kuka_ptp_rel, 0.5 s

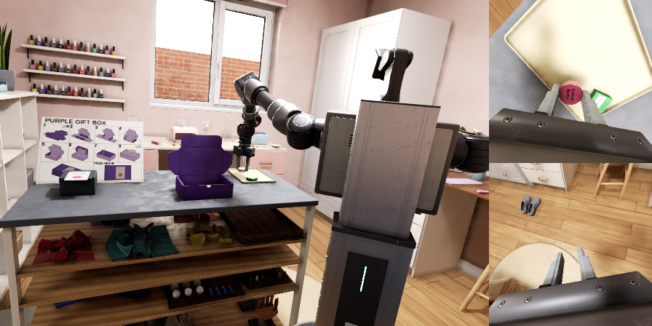R joints 92 14 -131 122 -77 -46 43, 472 -228 750, 54 -19 -82, -33 -94 1, 26. L joints -48 131 1 88 -37 28 114, 450 602 853, 0 0 -100, -13 -99 0, 42. Torso joints 641. Base. Camera -996 120 1238, 93 30 -23, 33 -94 9

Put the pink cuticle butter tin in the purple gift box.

R: PTP_REL {A1 0.01, A2 -0.02, A3 -0.01, A4 0.02, A5 -0.03, A6 0.01, A7 0.05}
L: PTP_REL {A1 3.43, A2 0.70, A3 -0.91, A4 0.40, A5 -2.03, A6 1.89, A7 -0.74}
L: GRIP(31.9)
